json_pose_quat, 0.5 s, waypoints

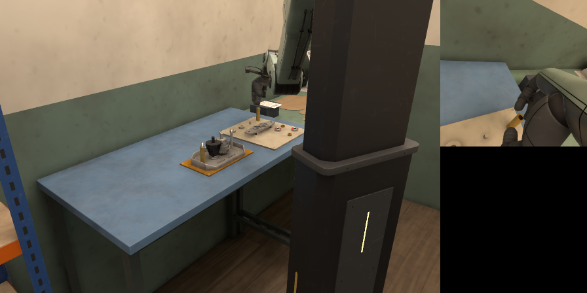R 754 -255 97, 5 14 -99, 93 -37 -1, 19, tips 22 29 128, 23 83 130, 8 52 89, -13 48 80. Base. Camera -642 552 593, 83 -37 -40, -42 -91 -2
{"arm": {"position": [0.754, -0.255, 0.097], "rotation": [0.045, -0.825, -0.561, -0.060], "gripper": 0.019, "thumb": [0.022, 0.029, 0.128], "index": [0.023, 0.083, 0.130], "middle": [0.008, 0.052, 0.089], "ring": [-0.013, 0.048, 0.080]}, "base": [0.000, 0.000, 0.000]}

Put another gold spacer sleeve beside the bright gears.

{"arm": {"position": [0.782, -0.290, 0.078], "rotation": [0.038, -0.850, -0.521, -0.060]}, "base": [0.000, 0.000, -0.001]}
